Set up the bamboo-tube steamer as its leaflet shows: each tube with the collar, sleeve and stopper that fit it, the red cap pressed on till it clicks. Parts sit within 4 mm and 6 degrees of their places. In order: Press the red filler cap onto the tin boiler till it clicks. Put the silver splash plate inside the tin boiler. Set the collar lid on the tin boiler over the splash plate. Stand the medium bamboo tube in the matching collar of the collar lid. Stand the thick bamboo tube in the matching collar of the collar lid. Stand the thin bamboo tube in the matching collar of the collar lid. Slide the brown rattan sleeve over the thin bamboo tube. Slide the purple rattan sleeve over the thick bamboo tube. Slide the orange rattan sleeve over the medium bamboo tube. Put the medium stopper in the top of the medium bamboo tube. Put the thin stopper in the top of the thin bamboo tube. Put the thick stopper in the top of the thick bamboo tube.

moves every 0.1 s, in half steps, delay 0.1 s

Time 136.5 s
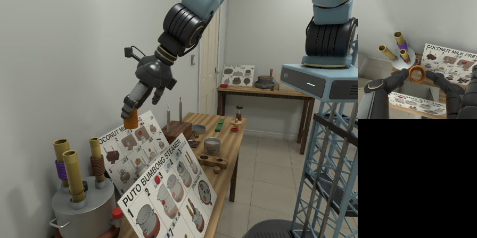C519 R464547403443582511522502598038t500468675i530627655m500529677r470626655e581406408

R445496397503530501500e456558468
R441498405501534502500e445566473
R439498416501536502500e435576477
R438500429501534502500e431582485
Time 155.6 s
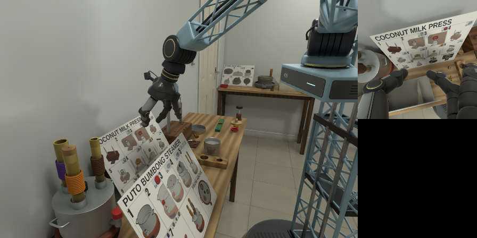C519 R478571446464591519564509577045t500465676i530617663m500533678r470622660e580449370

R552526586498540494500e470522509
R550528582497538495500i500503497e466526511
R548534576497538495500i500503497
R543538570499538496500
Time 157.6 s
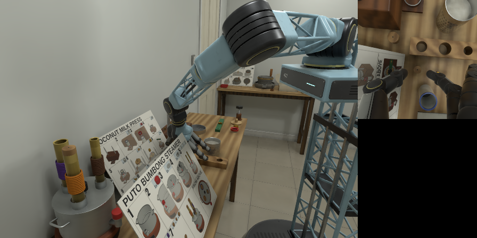C519 R505628490510596528595500467045t500465676i530622659m500533678r470622660e544497388

R500504500t500502500i500503497m500499500r500503497
R503518501t500501500e499516498
R503534501t500504499i500501499m500494499r500502498e500528500
R503548501t500501500i500503497m500499500r500504497e496536505
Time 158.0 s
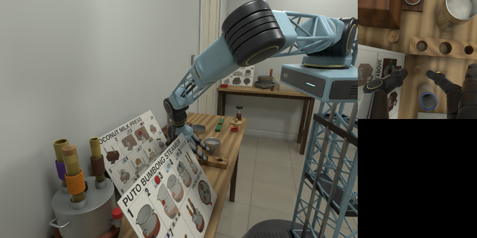C519 R505630490510596527594500467044t500465676i530622660m500532678r470621660e544498388

R503554501t500501500m500499500e494538509
R500548500t500505499i500502498m500493499r500502498
R500536500499500503500t500501500i500504496m500500501r500502498
R502520499t500502500i500504496m500498500r500501499
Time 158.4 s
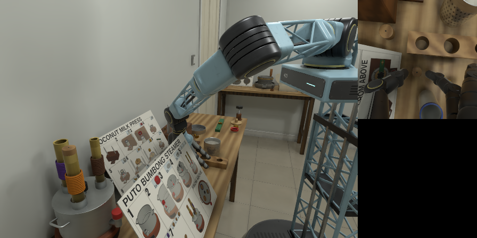C519 R505640490510596527594499467038t500467675i530621661m500529677r470624658e543506389

Rt500499501m500503501
R500500500500500500500i500505496
hold
hold
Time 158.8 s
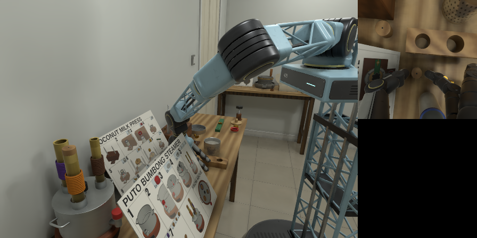C519 R505643489509596527594500467037t500468676i530621661m500529678r470624657e543507390

Rt500507500i500502498m500497501r500502498
Ri500502498m500493498
Rm500493498
Rm500493498
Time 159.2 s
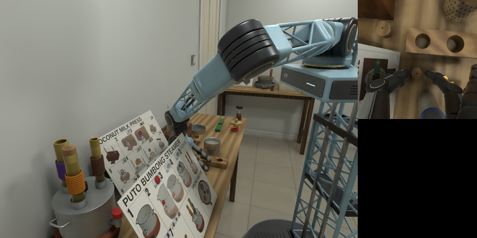C519 R505643489509596527594500467032t500472676i530625657m500527678r470626656e543507390

Rm500493498
Rt500502500m500493498
Rt500503500m500493498
Rt500505499m500494498
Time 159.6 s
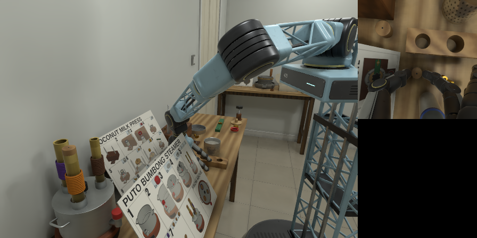C519 R505643489509596527594500467024t500474676i530626656m500521676r470626655e543507390

Rt500506498
Rt500507498
Rt500508497
hold
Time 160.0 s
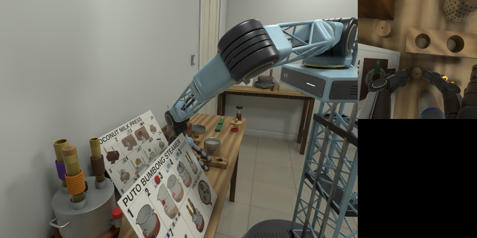C519 R505643489509596527594500467023t500474676i530626656m500520676r470626655e543507390

R500496500
R500476500500496500500
R499458498500490500500e510472486
R492452491500480500500
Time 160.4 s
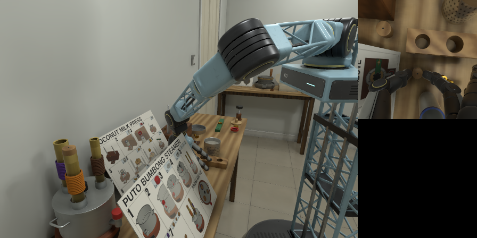C519 R505641489509596527595500468022t500476675i530626656m500521676r470626655e543505390

R483456483500470500500
R467448467500464500500
R452436453500464500500e530456467
R441430443502468499500
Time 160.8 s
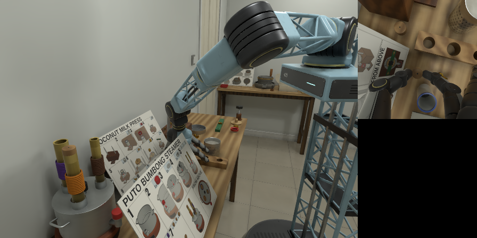C519 R500629484502596528600500491022t500476675i530626656m500522676r470626655e548494384

R439430440502474499500
R435428438500476500500
R438432438500476500500e527460479
R438432438500472500500e527466479
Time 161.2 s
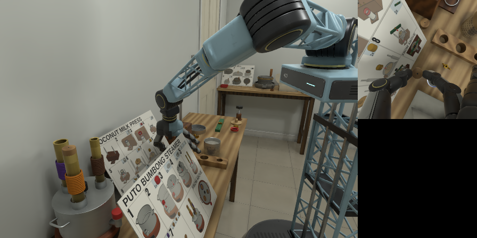C519 R489616473498596529600500508022t500476675i530626656m500522676r470626655e553487379

R439432437500466500500e526464482
R443430435500464500500e526456485
R446432433500464500500e527454486
R448430429500464500500e525452490
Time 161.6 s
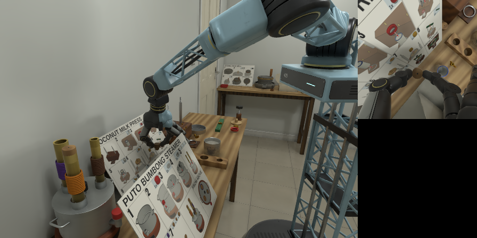C519 R476602460491596528595500531022t500476675i530626656m500522676r470626655e558479375

R451432427500464500500e526456489
R454430427498464501500e526454492
R459430426498464501500e527452493
R464432423500464500500e527456493
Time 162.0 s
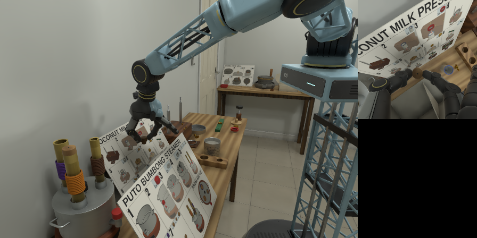C519 R465587445484596524584500555022t500476675i530626656m500522676r470626655e564470373

R465430422500464500500e528454495
R467430418500464500500e528456495
R472430417500466500500e527460496
R473432416498470501500e527464496
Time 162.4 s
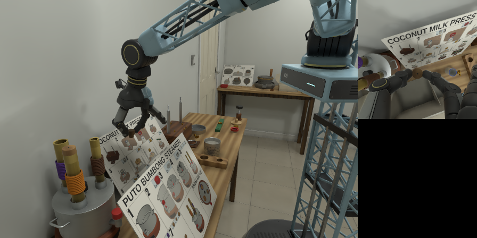C519 R457571426478596519564499577022t500476675i530626656m500522676r470626655e571458371

R475434415498474501500
R475434415500476500500
R476436417500474500500
R477442421500468500500e511474505
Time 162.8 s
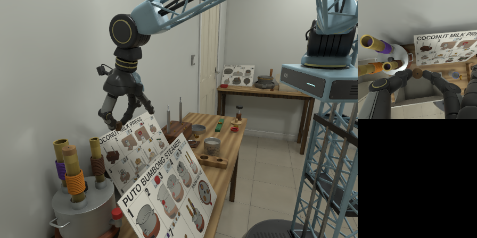C519 R453558410475596515550500587022t500476675i530626656m500522676r470626655e575454371

R479454432497464499500e507472510
R485480454497464499500
R493504476500468500500
R496524491500478500500
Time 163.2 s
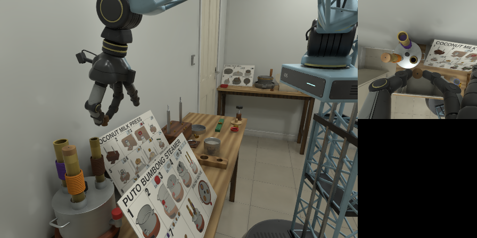C519 R448549396472596508527500596022t500476675i530626656m500522676r470626655e576449373

R501534497498488501500
R500526500
R499510503
hold
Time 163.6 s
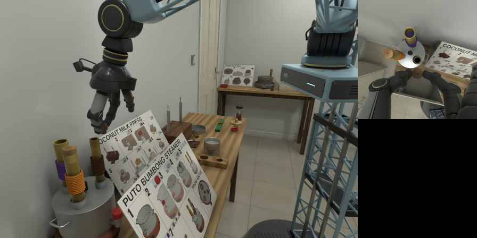C519 R448555394471596505516500599022t500476675i530626656m500522676r470626655e575448374

hold
R482504503
R465508505
R461514507
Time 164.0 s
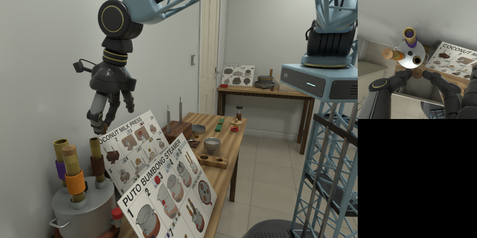C519 R446555395471596505517500599022t500476675i530626656m500522676r470626655e571450375

R469514504
R485514503
R494514502e493516497
R498514501
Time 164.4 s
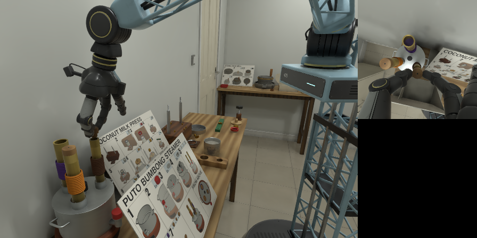C519 R440558396472596505517500599022t500476675i530626656m500522676r470626655e568454376

R500514500
R501516502
R501518502
hold
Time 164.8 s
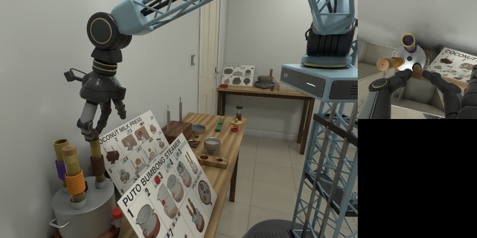C519 R440561396471596505517500599022t500476675i530626656m500522676r470626655e567455376

hold
hold
hold
R500502500t500499500m500495498
R500504500m500498499
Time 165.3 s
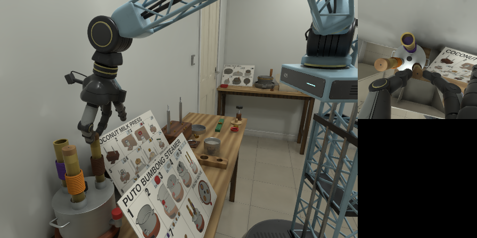C519 R440563396471596505517500599022t500476675i530626656m500522676r470626655e567456376

Rm500501500
hold
hold
R501496502t500499500m500501500
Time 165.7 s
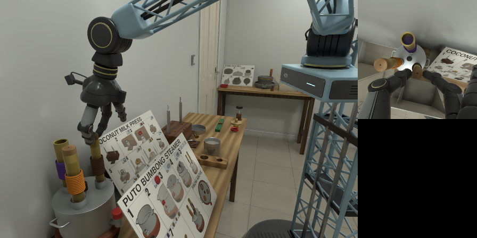C519 R440563396471596505517500599025t500475675i530626656m500523676r470626655e567456376

R501476502t500497500m500504500
R501454502t500492500m500509501
R501432502499510498500t500491500i500499501m500509501r500499501
R503426508496520498500m500506501e511478502
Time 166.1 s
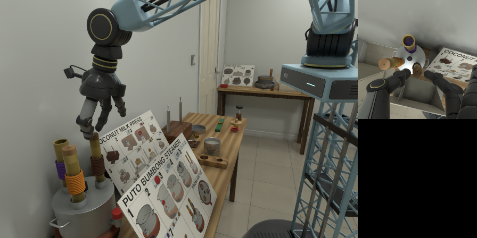C519 R441557396471596505517500598035t500470676i530626656m500528677r470626655e568453376

R513450532493528497500m500503501e508484502
R527484559492532496500r500499501
R535514583495530496500
R541528594495526496500
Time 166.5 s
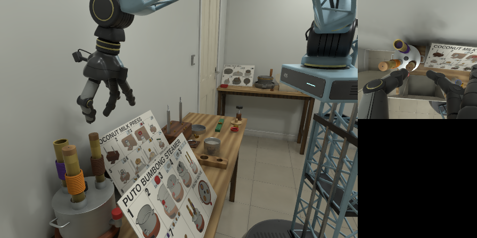C519 R445550406475597506539504592045t500465676i530625656m500533678r470625656e570448378

R545540596496522498500e492490510
R543542594496518498500e491494511
R543544594498520497500
R542546592498522497500
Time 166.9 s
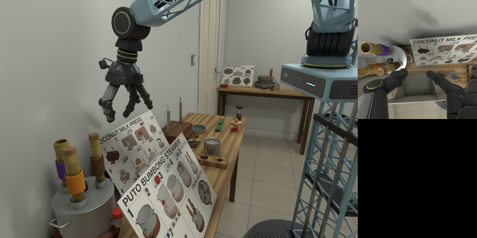C519 R454558426477597506553507585045t500465676i530625656m500533678r470625657e568446381

R542546592496522498500e476500519
R542546592495524496500e472504522
R542546595495524496500e468506524
R542546592496524498500
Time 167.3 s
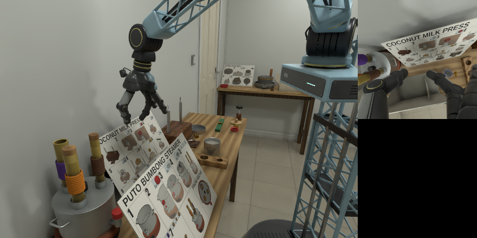C519 R463568445480598507566508574045t500465676i530625656m500533678r470625657e562446386

R542546592496524498500
R542544592495524496500e461512535
R542546595495526496500
R542546592497524495500
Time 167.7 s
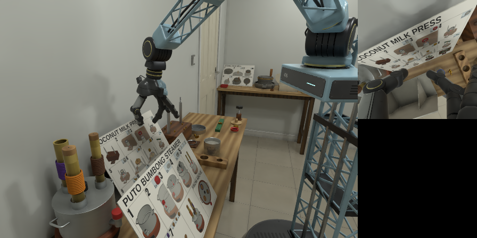C519 R471578465483598506579510561045t500465676i530625656m500533678r470625657e554448393

R544546591498524497500e455518544
R542546592496524498500e454522546
R543546594496524498500e452524550
R542546592496524498500e453524555
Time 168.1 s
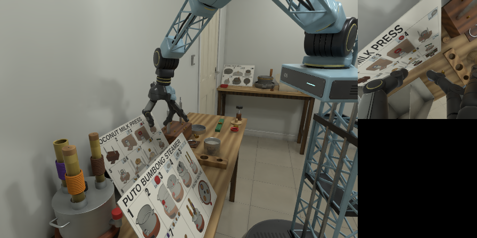C519 R480588484486599506588510546045t500465676i530625656m500533678r470625657e544452403

R542546592496522498500e452526560
R544546591496520498500e452530565
R542546592496518498500e454532566
R542548592496516498500e453536569
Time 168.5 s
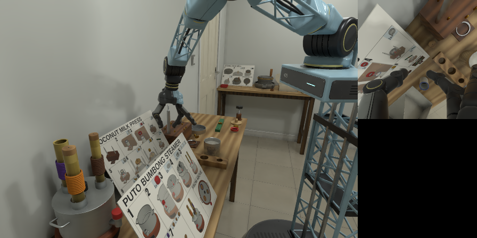C519 R488596501488599505594510533045t500465676i530625656m500533678r470625657e536456413

R542550592496518498500e455538572
R540552586496522498500e458542573
R532554568495528496500e465542566
R520556547495530496500e472544551
